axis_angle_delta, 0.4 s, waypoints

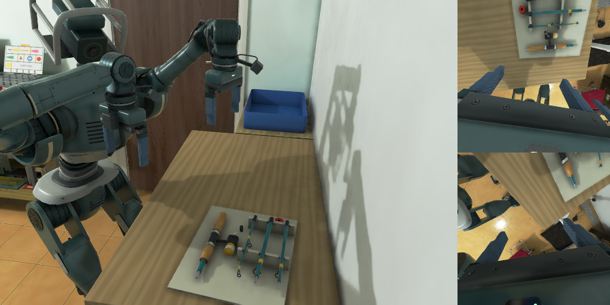R 326 -141 310, 0 -1 -100, 100 -9 1, 110. L 463 86 374, 0 0 -100, 0 -100 0, 110. Base. Camera 932 -688 699, -45 78 -44, 86 51 3

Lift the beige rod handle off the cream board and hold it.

right position: 0.0 0.0 0.0; rotation: 0.67 0.33 0.67 0.1
left position: 0.5 0.6 -0.3; rotation: 0.00 0.00 1.00 7.0
base: 0.0 0.0 0.0
